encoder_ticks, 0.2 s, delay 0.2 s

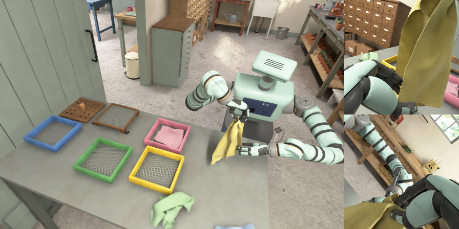R joints 107 47 -20 67 164 -138 17, 551 -126 339, -1 18 -98, -13 98 18, 0, tips 14 33 103, 17 45 105, 3 46 104. L joints 88 45 -48 95 124 -55 56, 530 -73 180, -53 -68 -50, -79 61 0, 24, tips 13 -21 105, 18 -57 106, 3 -57 105. Torso joints 112. Base. Camera 1230 -201 858, -74 -22 -63, -32 94 4
3265,2582,1818,2806,3917,473,2242,0,14,33,103,17,45,105,3,46,104,3054,2559,1502,3131,3456,1424,2689,24,13,-21,105,18,-57,106,3,-57,105,112,0,0,2048

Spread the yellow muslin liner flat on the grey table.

3265,2582,1818,2806,3917,472,2242,0,14,41,100,17,39,102,3,44,103,3054,2558,1500,3133,3451,1427,2691,18,13,-25,105,18,-52,106,3,-53,105,112,0,0,2048
